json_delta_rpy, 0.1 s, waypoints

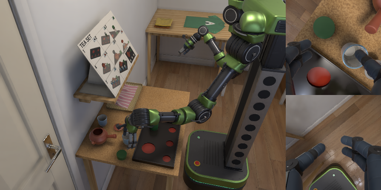R 383 -359 151, 41 -29 -87, -57 -82 0, 28, tips 0 -23 146, 12 22 146, -12 22 147. L 578 509 88, 20 12 -97, 55 -84 1, 78, tips 0 48 145, 12 -47 146, -12 -47 147. Base. Camera 314 1288 1070, 17 -75 -64, -98 -22 0

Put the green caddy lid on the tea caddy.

{"right": {"position": {"x": -0.2, "y": -0.5, "z": -0.2}, "thumb": {"thumb_x": 0.0, "thumb_y": -0.4, "thumb_z": 0.2}, "index": {"index_x": 0.0, "index_y": 0.6, "index_z": 0.5}, "middle": {"middle_x": 0.0, "middle_y": 0.1, "middle_z": -0.1}}, "left": {"position": {"x": 23.1, "y": 42.1, "z": -30.4}, "rotation": {"roll": -1.7, "pitch": 3.1, "yaw": 6.1}, "thumb": {"thumb_x": 0.0, "thumb_y": 0.3, "thumb_z": 0.0}, "index": {"index_x": 0.0, "index_y": -0.4, "index_z": 0.0}, "middle": {"middle_x": 0.0, "middle_y": -0.4, "middle_z": 0.0}}, "base": {"forward": 0.2, "left": -0.4, "turn_left": 0.0}}
